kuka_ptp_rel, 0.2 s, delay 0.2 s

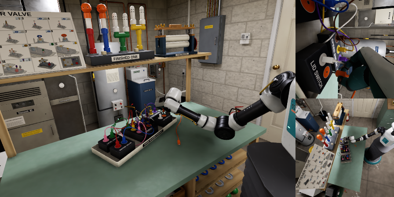R joints 33 23 86 -19 -77 -12, 550 -524 107, -10 -70 -71, 98 -17 3, 3, tips 16 33 125, 16 57 126, 6 45 63, -10 43 56, -22 42 51. Torso joints 326. Base. Camera 386 512 547, 24 -92 -32, -97 -23 -6

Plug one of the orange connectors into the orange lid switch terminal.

GRIP(0.0)
SET_middle({middle_x 0.1, middle_y -0.1, middle_z 1.0})
